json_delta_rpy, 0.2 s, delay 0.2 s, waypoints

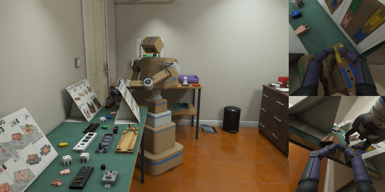R 484 33 44, 75 67 0, 56 -63 54, 0, tips 0 -8 145, 0 5 146. L 615 39 48, 68 20 -70, 28 -96 -1, 12, tips 0 14 146, 0 -14 147. Base. Camera 1580 1735 587, -61 -75 -24, -78 63 0

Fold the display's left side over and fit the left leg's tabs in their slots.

{"right": {"position": {"x": 7.2, "y": -6.4, "z": -7.6}, "rotation": {"roll": 13.9, "pitch": 12.3, "yaw": 1.2}, "thumb": {"thumb_x": 0.0, "thumb_y": 18.4, "thumb_z": -10.1}, "index": {"index_x": 0.0, "index_y": -26.2, "index_z": -16.3}}, "left": {"position": {"x": -0.9, "y": 0.1, "z": -5.0}, "rotation": {"roll": -0.1, "pitch": 0.5, "yaw": 0.1}, "thumb": {"thumb_x": 0.0, "thumb_y": 0.4, "thumb_z": 0.4}, "index": {"index_x": 0.0, "index_y": 2.0, "index_z": -0.1}}, "base": {"forward": -0.1, "left": -0.6, "turn_left": 0.0}}
